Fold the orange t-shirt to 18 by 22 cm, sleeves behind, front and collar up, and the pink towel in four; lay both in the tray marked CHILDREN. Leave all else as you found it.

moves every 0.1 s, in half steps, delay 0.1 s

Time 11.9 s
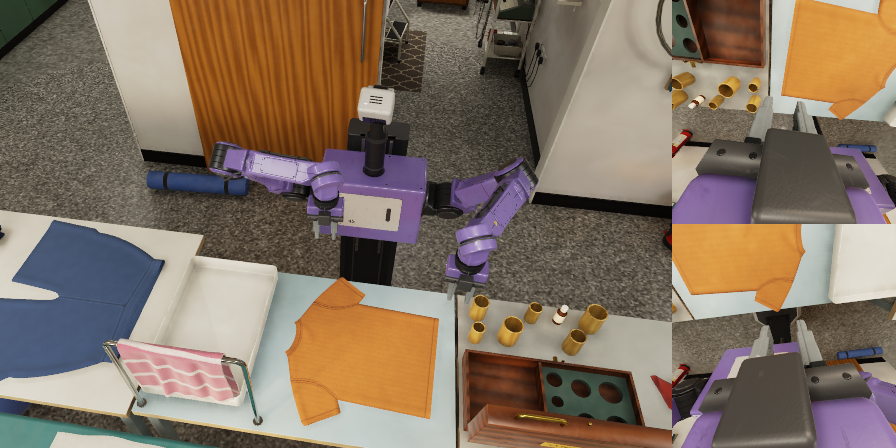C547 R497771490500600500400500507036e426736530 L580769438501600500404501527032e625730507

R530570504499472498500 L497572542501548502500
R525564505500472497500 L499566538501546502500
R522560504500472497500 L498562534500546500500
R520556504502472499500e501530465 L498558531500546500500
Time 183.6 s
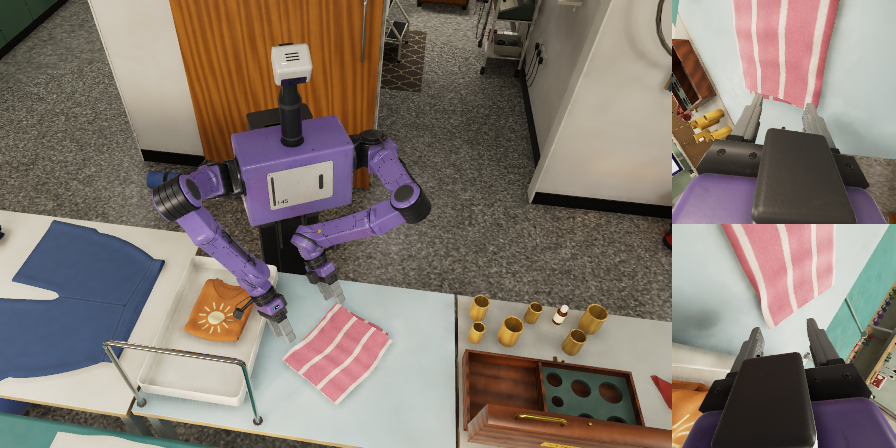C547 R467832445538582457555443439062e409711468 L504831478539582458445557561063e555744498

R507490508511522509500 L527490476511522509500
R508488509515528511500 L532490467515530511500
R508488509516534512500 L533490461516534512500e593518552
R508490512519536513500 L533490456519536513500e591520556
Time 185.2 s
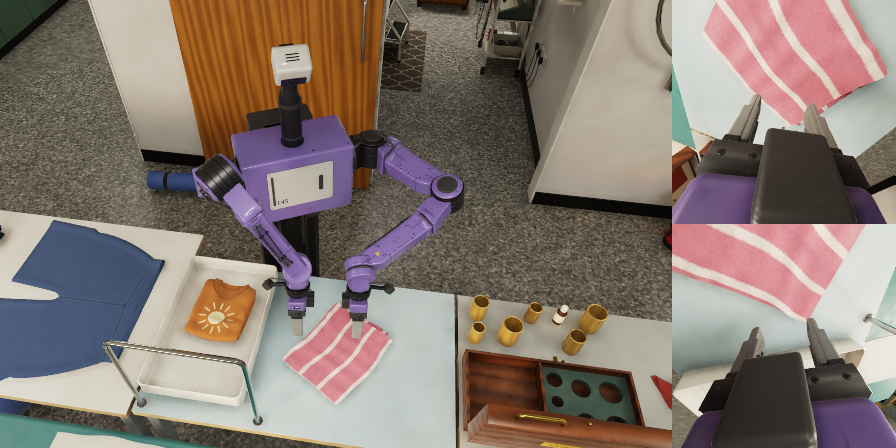C547 R478829455498598481491481402062e433705476 L520829451498598481509519598063e582752514

R532508515513542497500 L504508459513542497500
R533512514513542497500 L501510462513542497500e469522474
R535514512513542497500e514528483 L500512463513542497500e469524474
R536516511513540497500e514530483 L498514464512540495500
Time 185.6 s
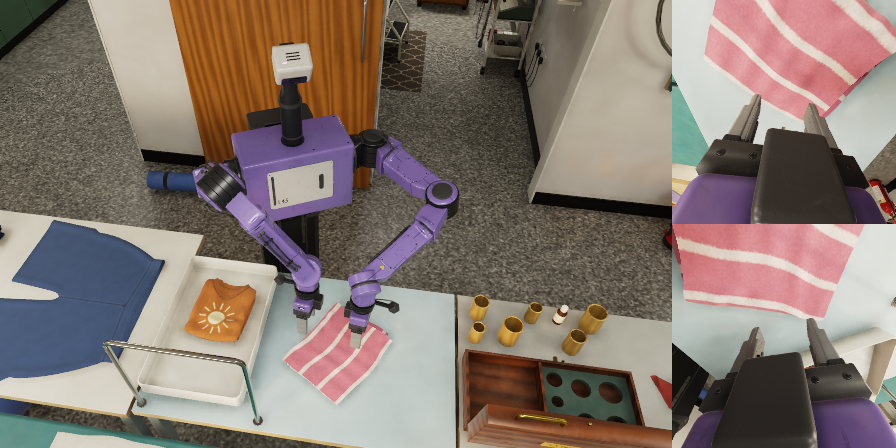C547 R483830457496599489467488406062e435709472 L520830444496599490533511594063e577755510

R538520510513540494500e511534485 L498520467510540494500
R538526507510540494500e514536483 L495524470510540494500
R537542503510536494500e521544479 L496542474509536495500
R533554501508530493500e524550479 L496554480509530495500
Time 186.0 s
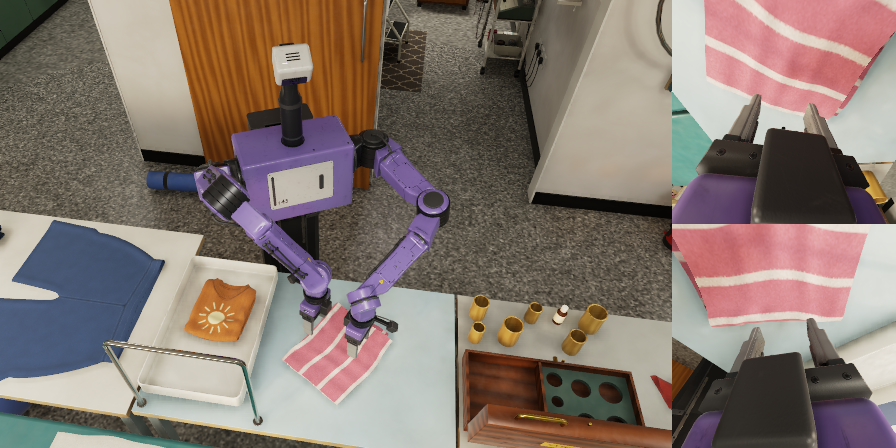C547 R489835458497600497446496416062e438715470 L519834439498600497554503584063e570759505

R523562499506520495500e525550481 L498562486505520496500
R513558499e521546484 L501558492
R504548499503504497500e516536488 L500548497499504498500
R503534500e512524495 L500534500
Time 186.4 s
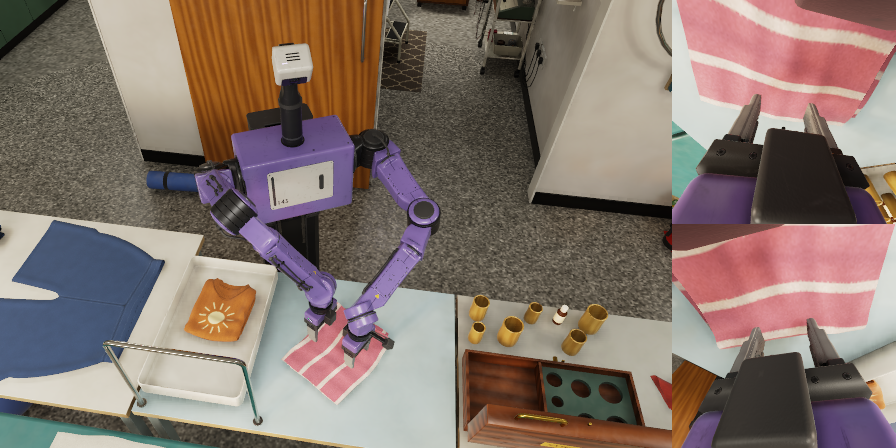C547 R492844458499600500439499421062e441722467 L519844437499600500562500579063e565764503

Re506512498 L500518500
L500508500500500500500
hold
R500500500
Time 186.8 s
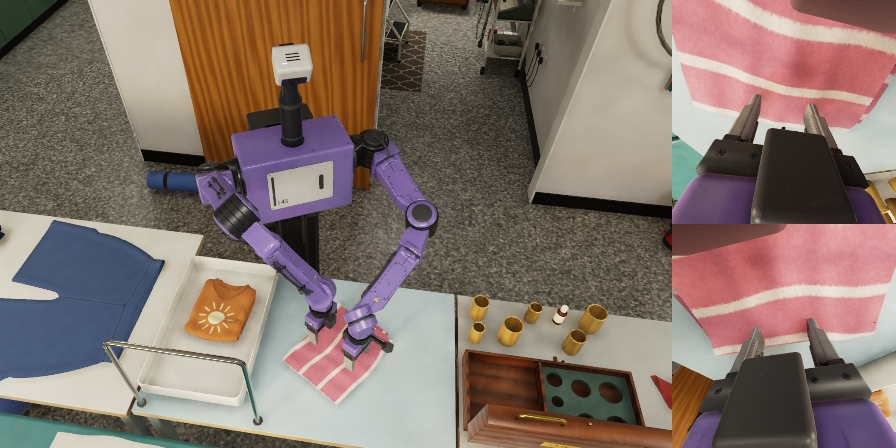C547 R493847458500600500438500421062e443725466 L519847437500600500562500579063e564766503

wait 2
R496492501
R489482502
R478470506
R465460509
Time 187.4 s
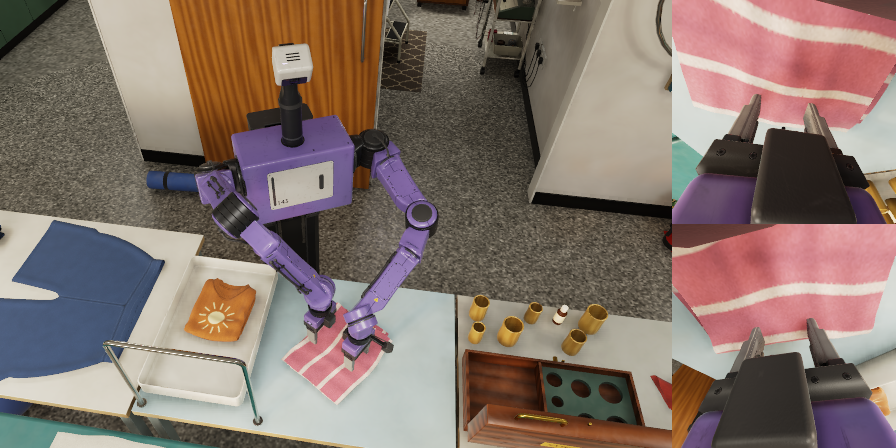C547 R491844458500600500438500421062e441723466 L519847437500600500562500579063e564766503

R452454512
R442450513500502500500
R437452515
R432456516e449446520
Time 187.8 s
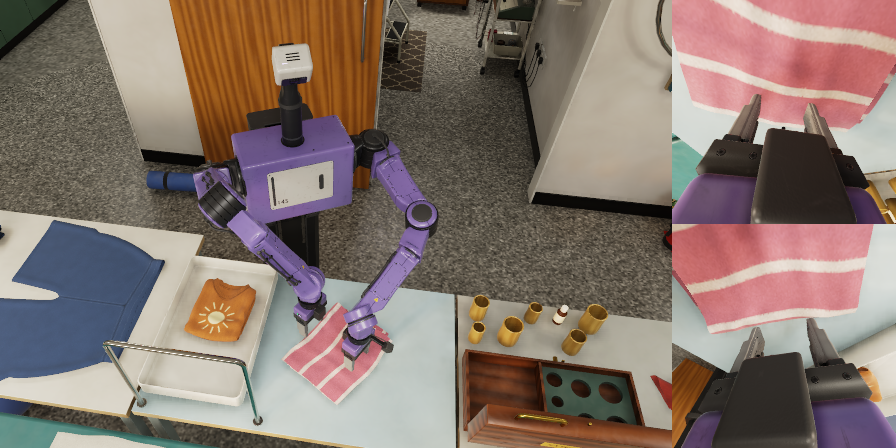C547 R484837460500600500438500422062e435716468 L519847437500600500562500579063e564766503

R435462517e453452522
R439470516e456460520
R452476512
R463484509
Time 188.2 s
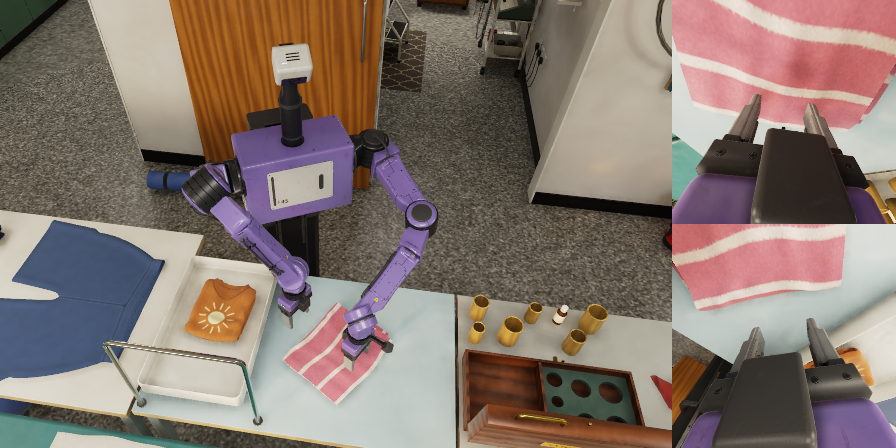C547 R472831463500600500438500422062e425707472 L519847437500600500562500579063e564766503

R477490504
R487496503
R496498501498500501500
hold
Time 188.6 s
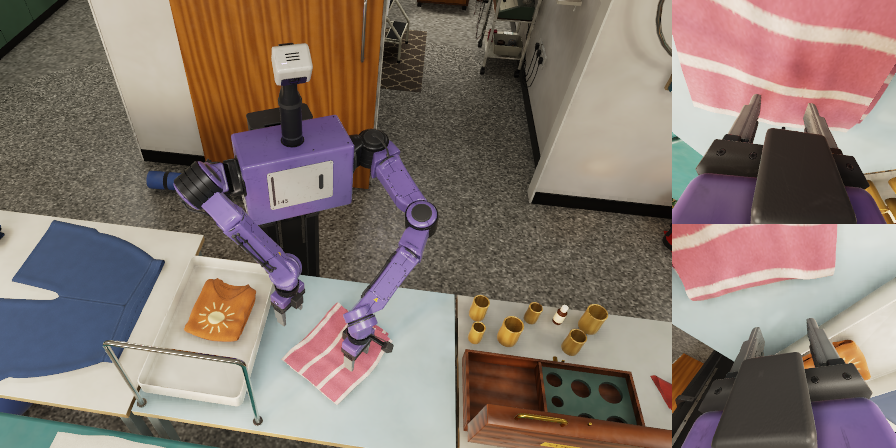C547 R469829464500600500438500422062e422705472 L519847437500600500562500579063e564766503

hold
hold
hold
R502500496499500498500
R506500492496500495500
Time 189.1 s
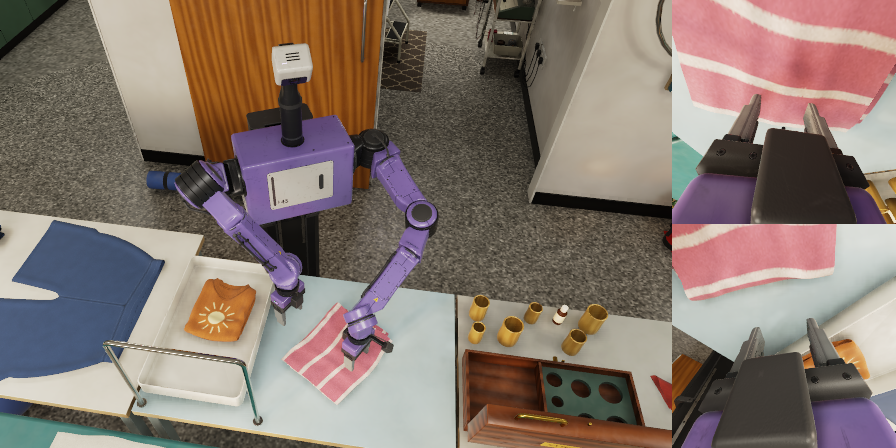C547 R469829464500600500438499422062e423705473 L519847437500600500562500579063e564766503

R512500484492502494500e499502498
R517500477488504492500e499502498
R528498471484504488500e500504497
R534496466483504483500e502502499
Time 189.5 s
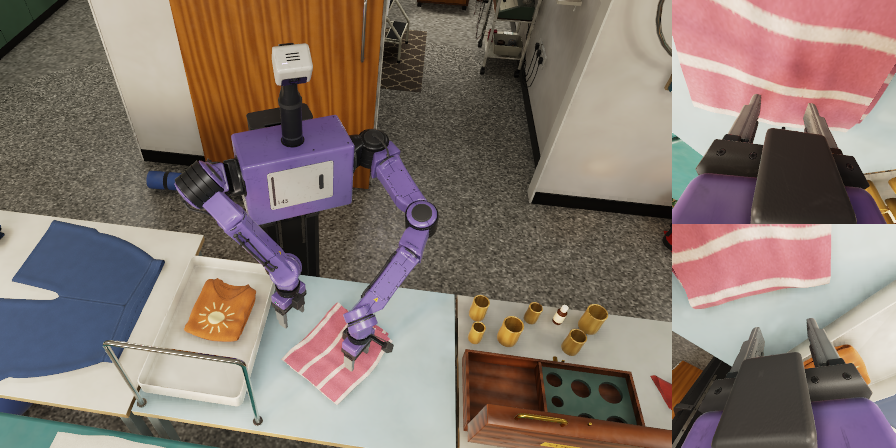C547 R472829460504600493436498423062e423706473 L519847437500600500562500579063e564766503

R542492463482504479500e502500499
R551490464482504473500e502500499
R560486469484502469500e502502499
R567484476487502464500e503502500
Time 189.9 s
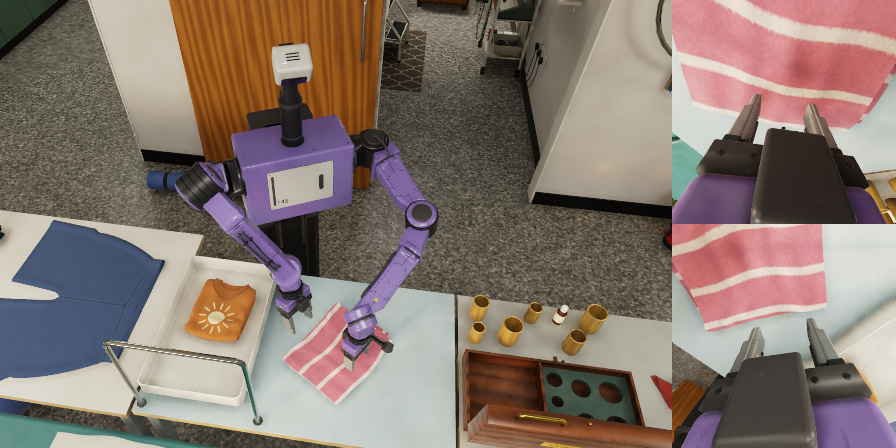C547 R480828454518597483434499425062e423706472 L519847437500600500562500579063e564766503

R572480485491500463500e503502500
R572478498498496462500e503502497
R571476512504492462500e503502497
R566478527512490465500e500504497
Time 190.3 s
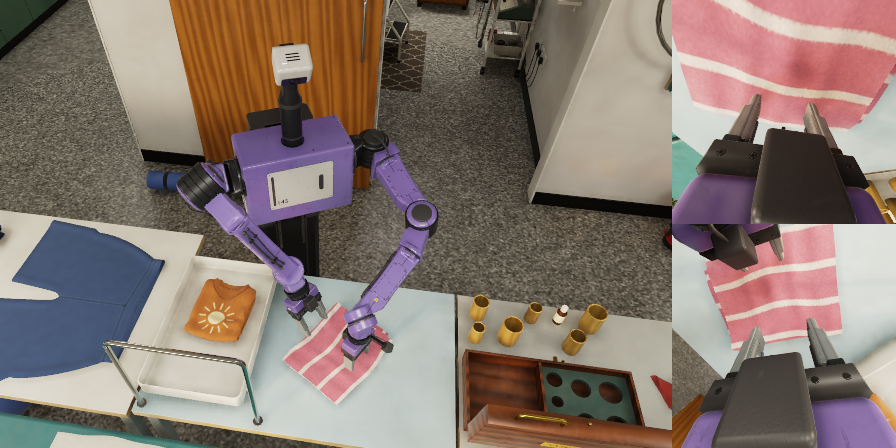C547 R490825452536591480436508424062e424706472 L519847437500600500562500579063e564766503

R558482542519488470500e499506496
R544488554524484476500e499506496
R530494562528482486500
R510502566531482497500
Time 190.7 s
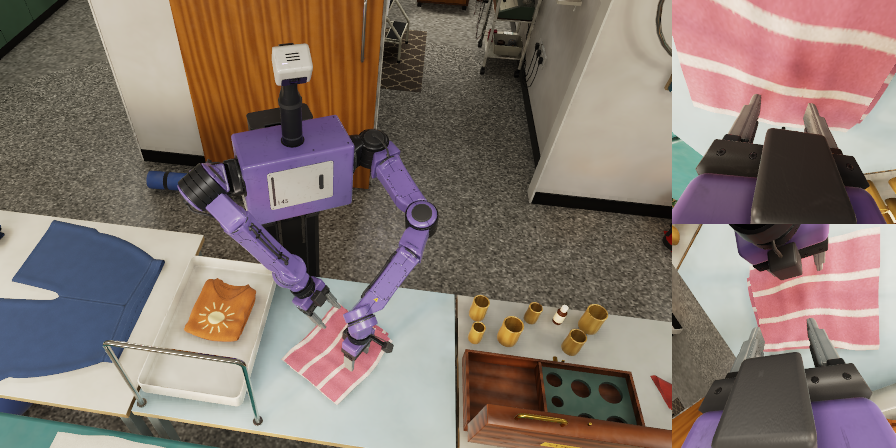C547 R500822459552585492444527421062e424706472 L519847437500600500562500579063e564766503

R493508565531482508500e500504494
R476512558527484516500e499506493
R460518548522486523500e498506494
R448524535516490531500e502504496
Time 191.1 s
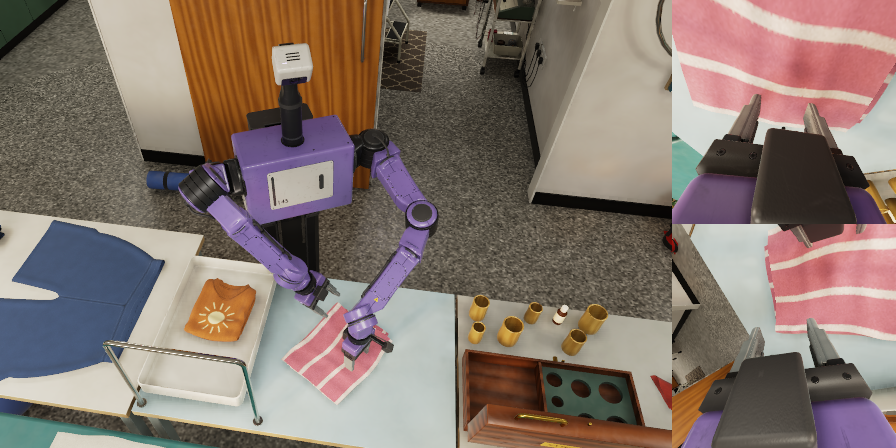C547 R499824470548587512451538422062e425707471 L519847437500600500562500579063e564766503

R440526523510492536500e503504497
R437526507504496539500e504504499
R437526494497498539500e504504499
R438522480490502538500e504504499
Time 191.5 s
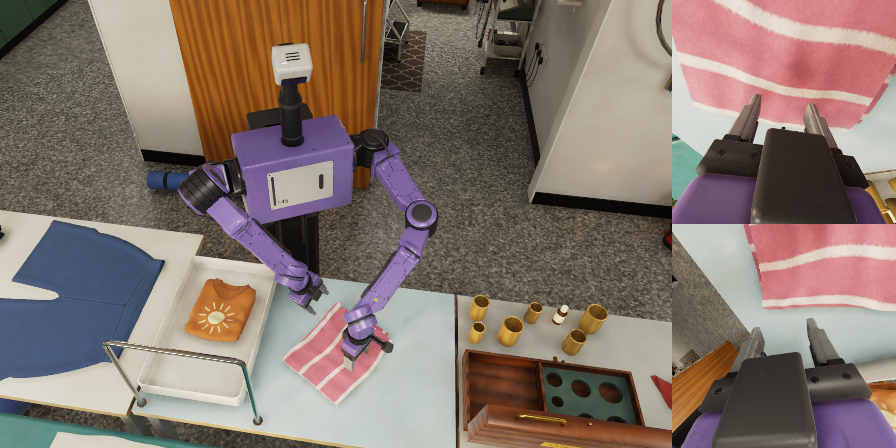C547 R488828473527594519447531421062e425708471 L519847437500600500562500579063e564766503

R442518473485502534500e504502499
R449514465484504530500e506500500
R457512463483504526500e506502500
R466508464481506521500e506500500
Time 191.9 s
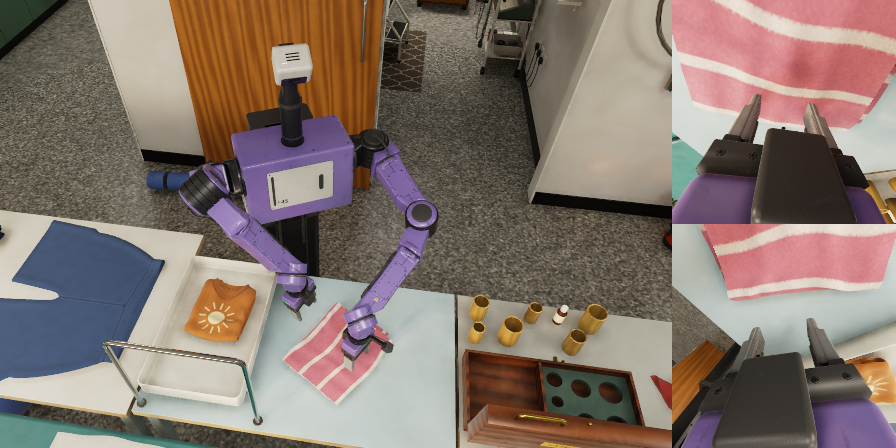C547 R479831469511599512442516420062e425708470 L519847437500600500562500579063e564766503

R472504468482506516500e503500500
R479502473485504513500e503500500
R486500481489502509500e503500500
R492500488494502505500e503500500
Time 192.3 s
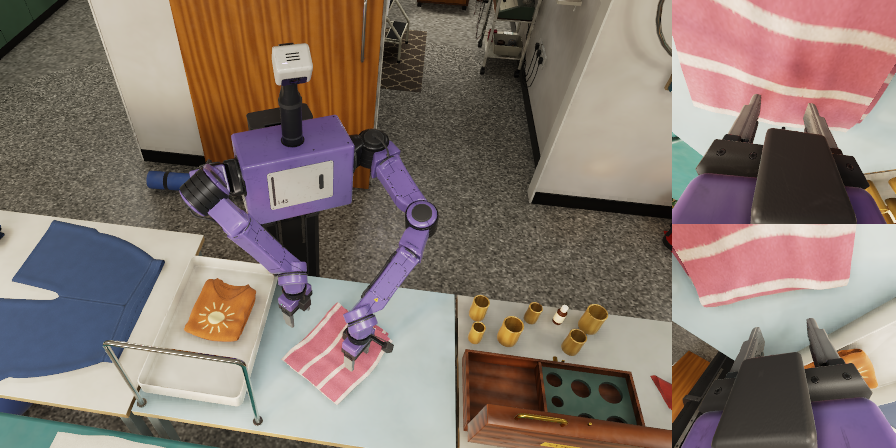C547 R474832463501600502438502421062e425709470 L519847437500600500562500579063e564766503

Re501498502
hold
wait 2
R504502499
R511506498 L502500499
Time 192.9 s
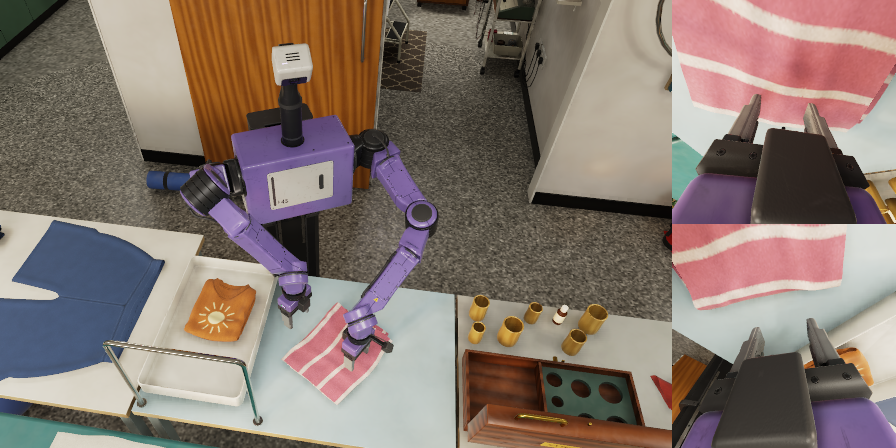C547 R474832462500600500438500422062e426709470 L519847437500600500562500579063e564766503

R519510497
R526514496 L503500497
R530518495
R533520492 L503500497
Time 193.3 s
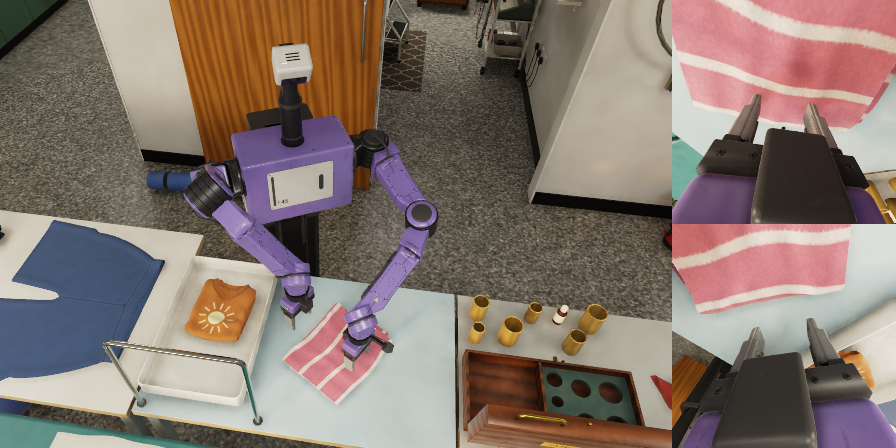C547 R477834462500600500438500422062e429711469 L520847436500600500562500579063e564766503

R534522494
R534522494 L503500497
R534522494497500500500
R535522491 L503500497
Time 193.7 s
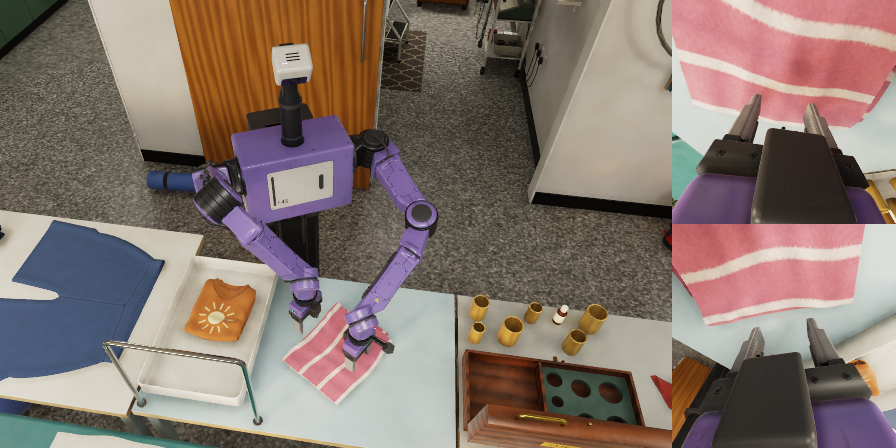C547 R482837461500600501438500422062e433714468 L520847436500600500562500579063e564766503

R533524492e525528492
R532526494
R526532496 L502502499
R520536496 L502504499
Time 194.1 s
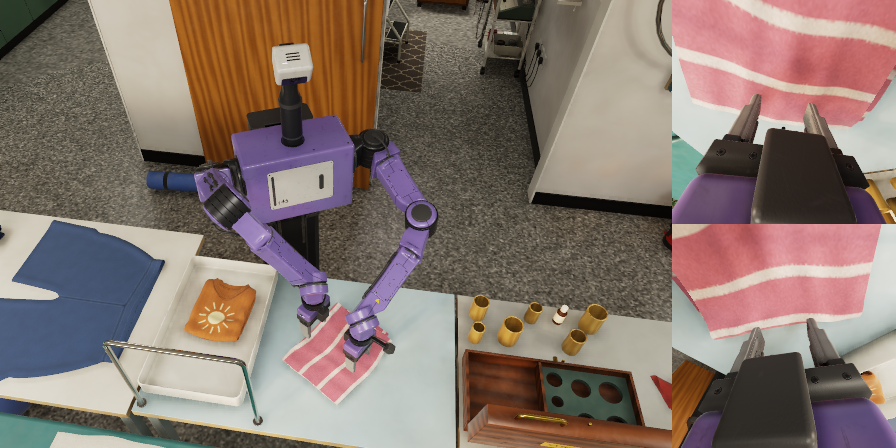C547 R488841459500600500438499422062e438719467 L520847436500600500562500579063e564766503

R514538498 L503510500
R510538499 L501514502
R506536500 L500520500
R502532499 L498522501
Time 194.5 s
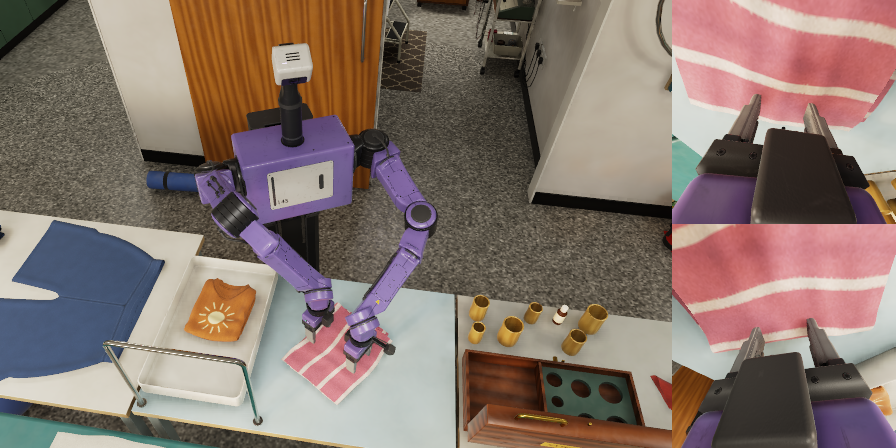C547 R491847459500600500438500422062e442724466 L521848436500600500562500579063e564767503

R500524500 L498520501
R500516500 L500516500
L500510500
hold
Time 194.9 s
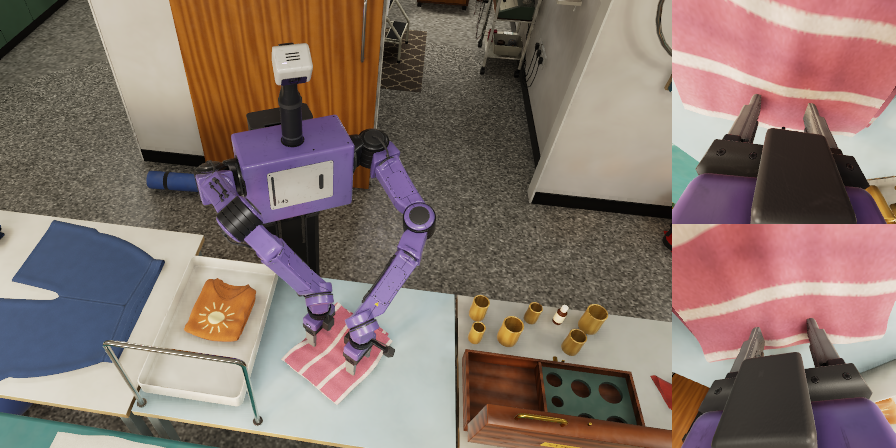C547 R491851459500600499438499422062e444727466 L521851436500600500562500579063e563768503

L500508500502500499500
hold
hold
hold
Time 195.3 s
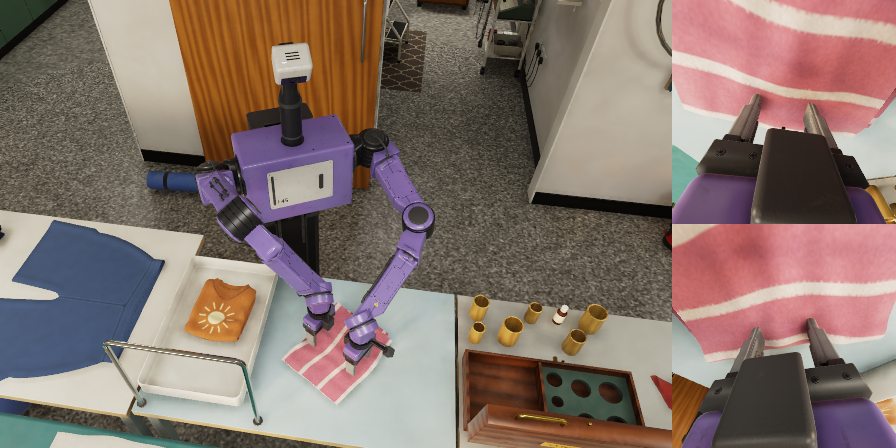C547 R491851459500600499438499422062e444727466 L521851436500600500562500579063e562768502

R500508500500500500494 L500508500500500500494
R500510500 L500510500
R500510500500500500494 L500510500500500500494
hold
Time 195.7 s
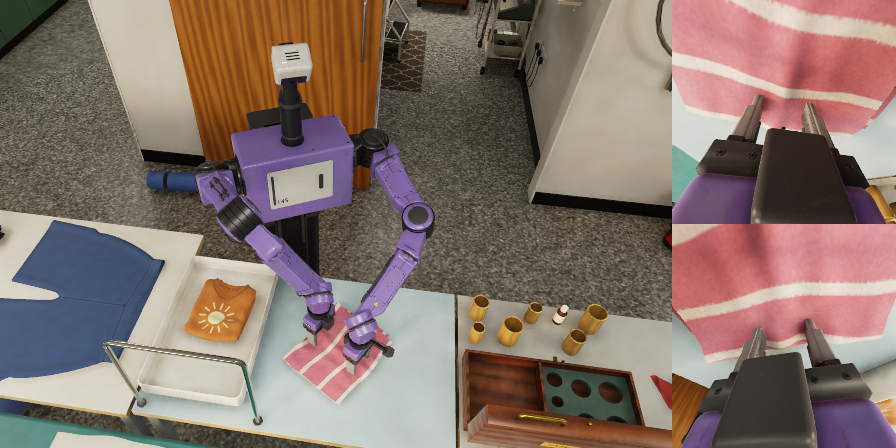C547 R491851459500600499438499422051e445727466 L520851436500600499562500579051e562768502

R499510498503500500494 L500510500501500502494
hold
R499510498501500502494 L500510500501500502494
hold
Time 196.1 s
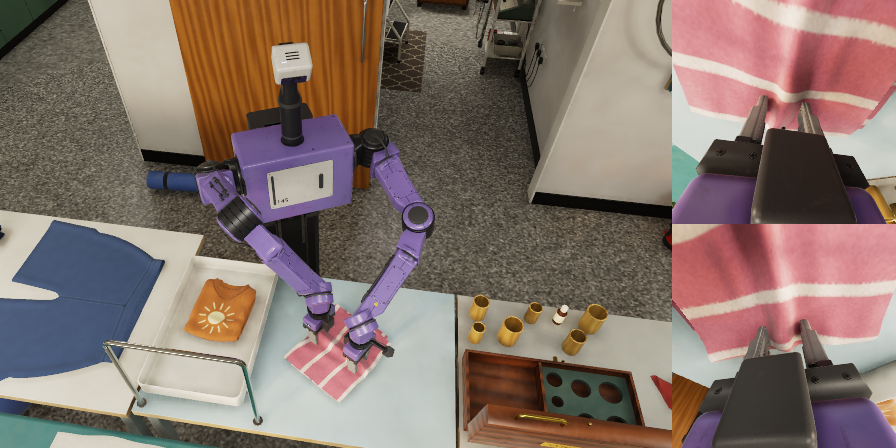C547 R491852459500600499438500422039e444728466 L520851436500600499562500579040e562768502

R499510498500500500494 L502510499502500499494
hold
R499510498500500500494 L502510499502500499494
hold
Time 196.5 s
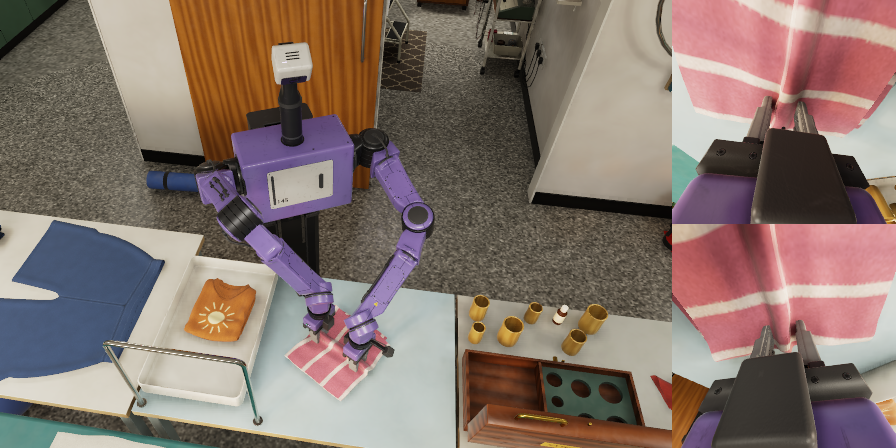C547 R491852459500600499438500422028e444727466 L520851436500600500562500578028e562768502

R499510498501500502494 L503510500500500500494
hold
R499510498503500500494 L502510499501500502494
hold
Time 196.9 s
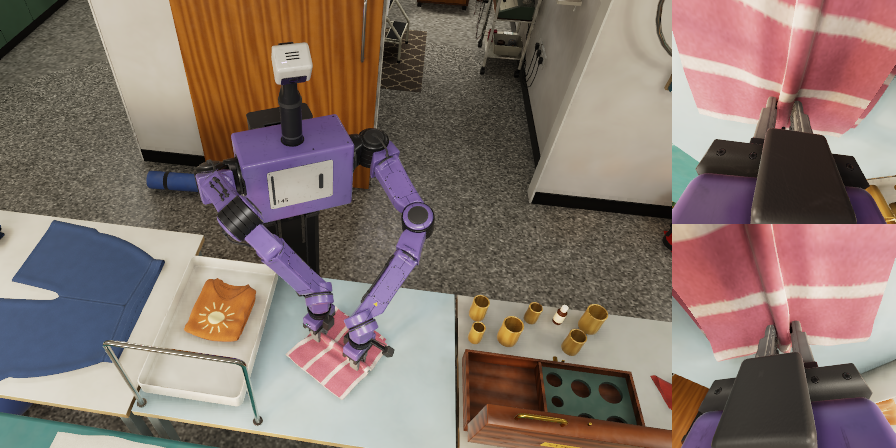C547 R491852459500600499438499422023e444728466 L520851436500600499562500578023e562768502

R500510500500500500494 L500510500501500502494
hold
R500510500500500500494 L502510499500500500494
hold
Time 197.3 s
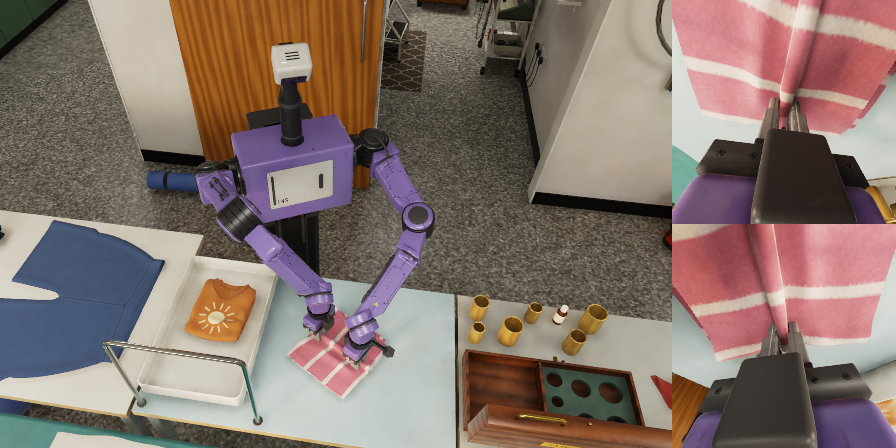C547 R491852459500600499438499422016e445727466 L520851436500600500562500578016e562768502

hold
R499504498 L502504499
R499498498501500502495 L502498499502500499494
R499488498 L502488499
R499476498 L502478499e507492502
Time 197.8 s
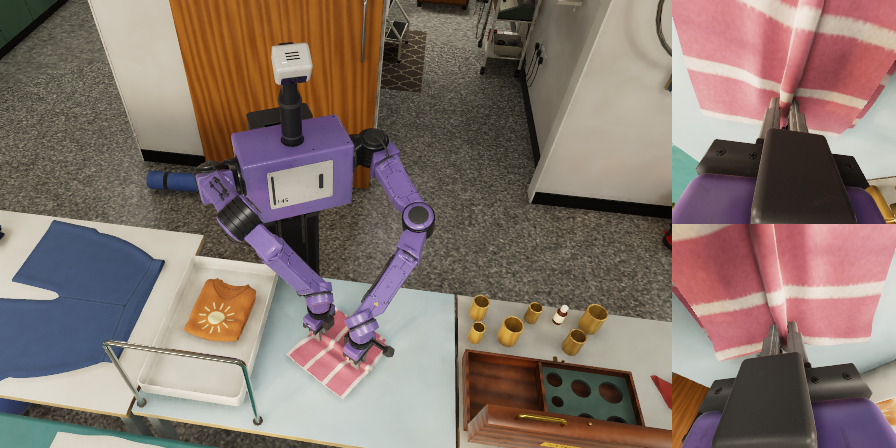C547 R492851459500600499438500422013e444727466 L520851436500600500562500578015e562768502

R497466500 L501468502500500500504e511490504
R498460501500500500504 L501460502
R498458501 L500456500
R500458500e474478501 L500456500
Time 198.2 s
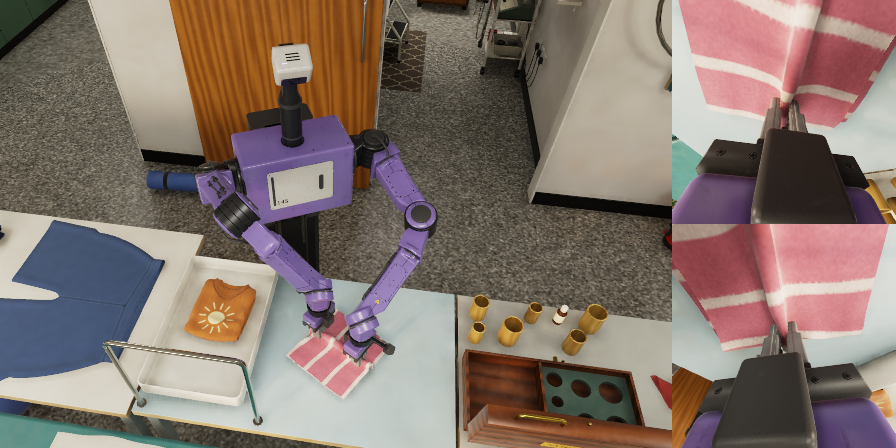C547 R491846459500600499438499422013e442722467 L521846436500600500562500578013e564765503

R500458500e473480500 L500458500
R500458500503500500500e474480501 L500458500
R500458500e478476506 L502458499
R498458501e480476507 L500458500
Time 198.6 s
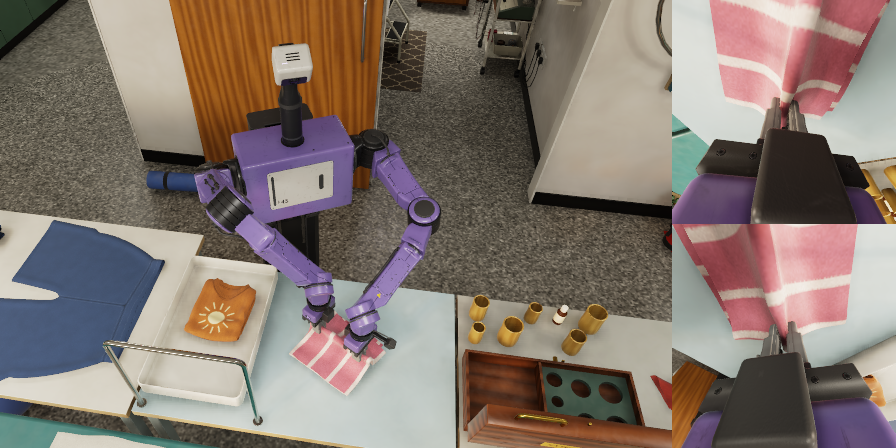C547 R491838459500600500438500422013e438718467 L521838436500600500562500578013e566761503

R498458501e480476507 L500456500
R500456500e478476506 L500456500
R500458500 L500458500
R500458500 L500458500
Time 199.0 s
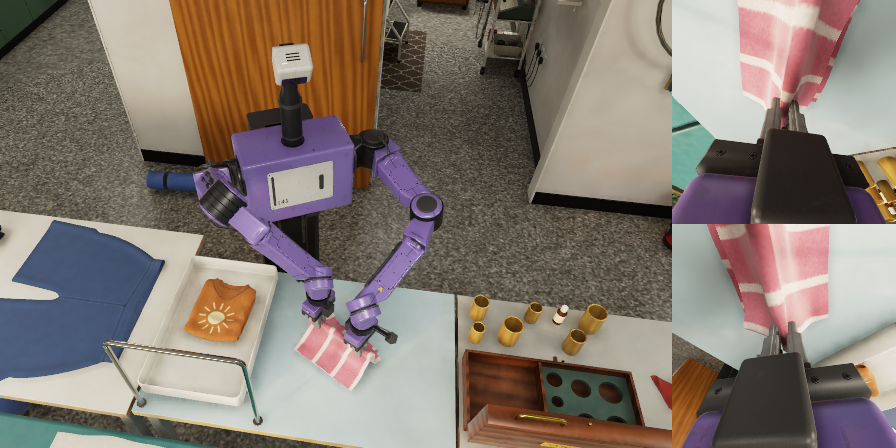C547 R491831459500600500438500422013e434714469 L521831435500600500562500578013e567757503

R498458501 L502458499
R500458500 L502458499
R500458500 L500458500
R500458500 L500458500
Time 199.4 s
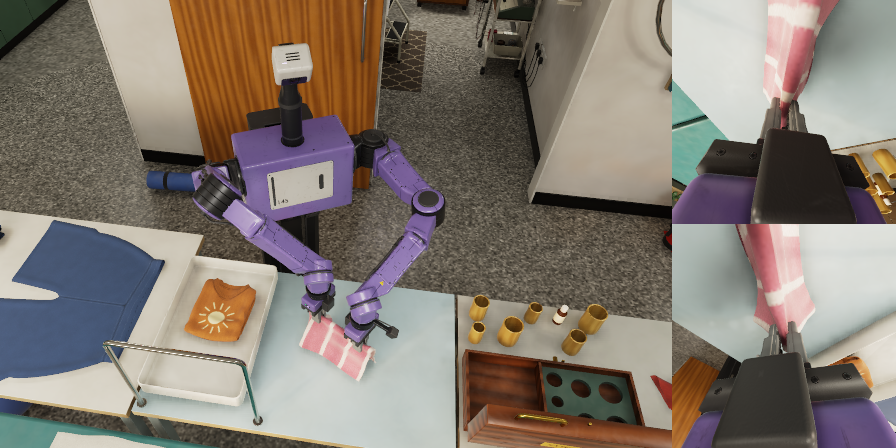C547 R491824459500600500438500422013e431710470 L521824435500600500562500578013e568753503

R498462501 L500462500e503486500
R498466501e483488504 L500466500
R498474501501498502500e484494503 L500474500
R500482500 L500482500
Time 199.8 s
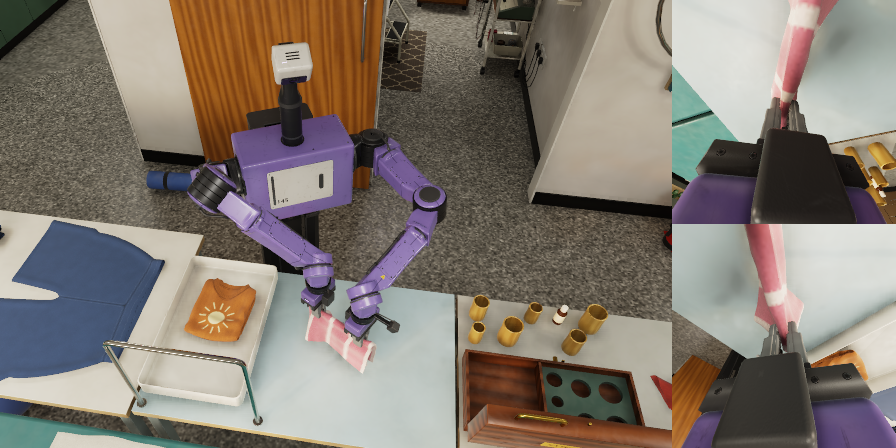C547 R491818459500600500438500422013e429708471 L521818435500600500562500578013e568751504

R500488500 L500488500
hold
hold
hold
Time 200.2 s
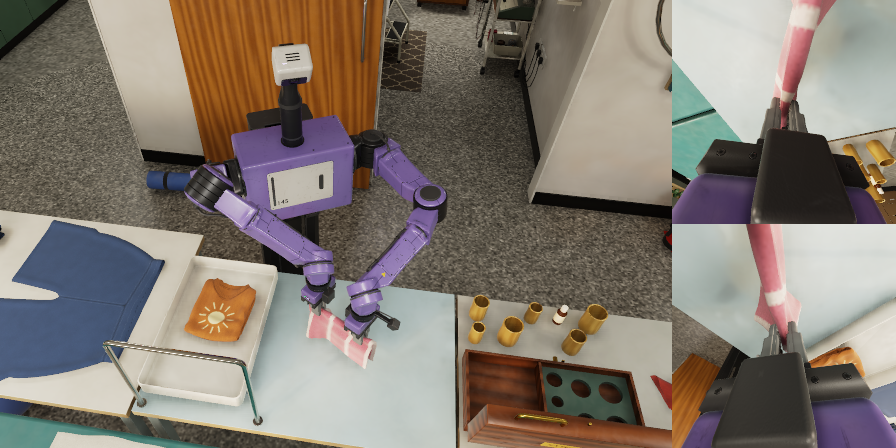C547 R491815459499600501438500421013e428707472 L521816435500600500562500578013e568751504

hold
hold
hold
hold
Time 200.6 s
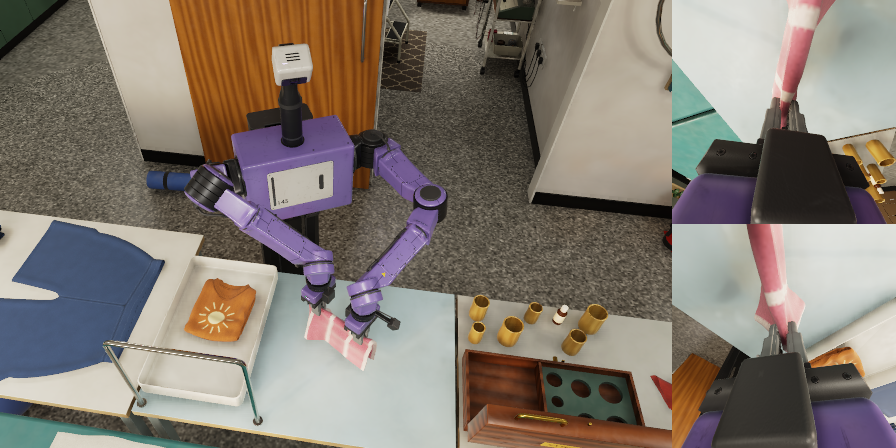C547 R491816459499600501438500421013e428707472 L521816435500600500562500578013e568751504

hold
hold
hold
hold
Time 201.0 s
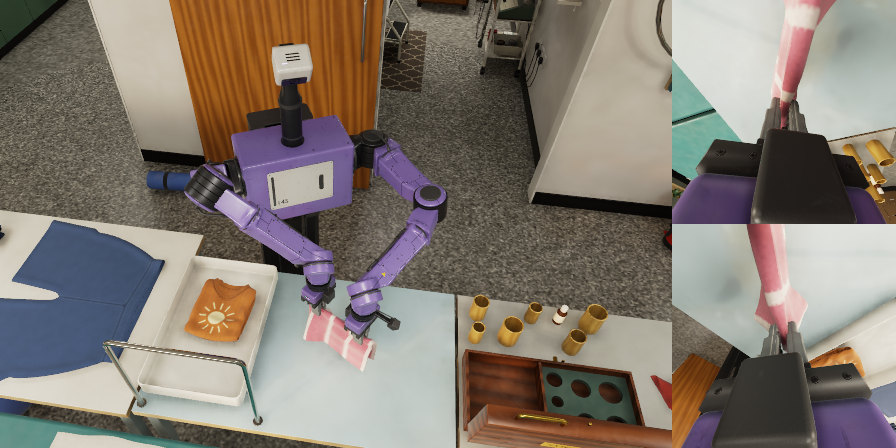C547 R491816459499600501438500421013e428707472 L521816435500600500562500578013e568751504

hold
hold
hold
hold
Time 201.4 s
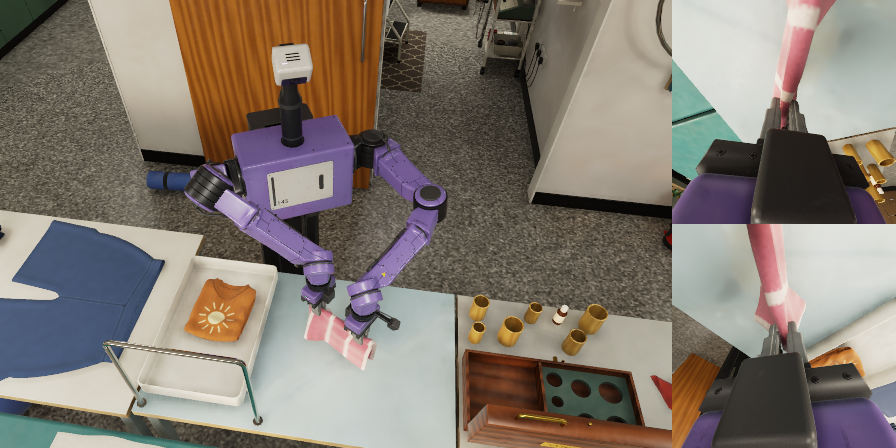C547 R491816459499600501438500421013e428707472 L521816435500600500562500578013e568751504

hold
hold
hold
hold
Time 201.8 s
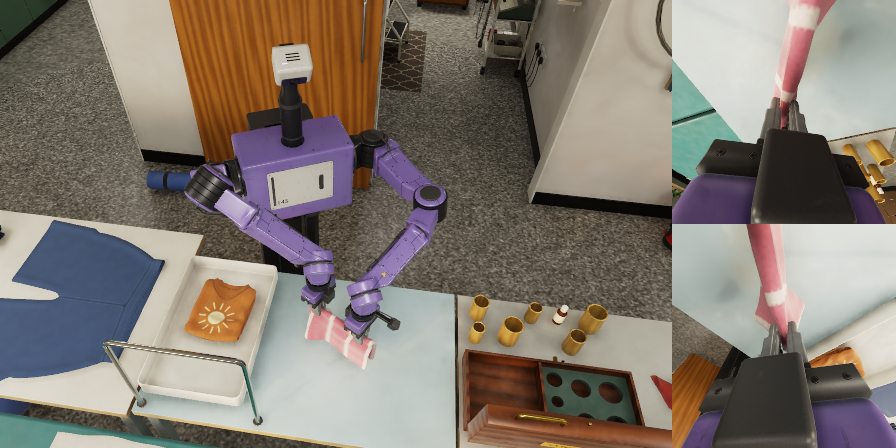C547 R491816459499600501438500421013e428707472 L521816435500600500562500578013e568751504

hold
hold
hold
hold
